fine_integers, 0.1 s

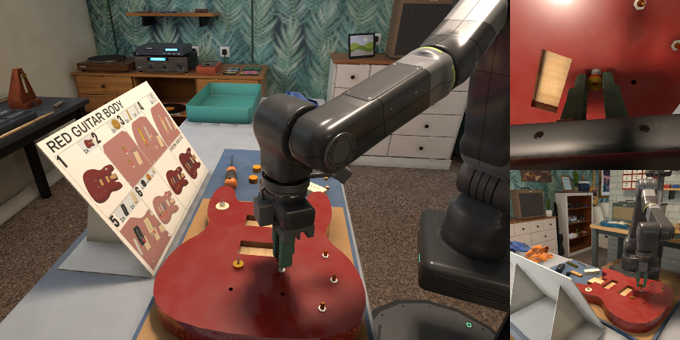R 429 416 90, 0 0 -100, -65 76 0, 16. Camera 307 824 471, 34 -82 -47, -92 -39 0
42930,41554,8973,10944,-29423,-13,1595

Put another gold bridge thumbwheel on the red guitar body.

42869,41644,8488,10944,-29432,-19,2
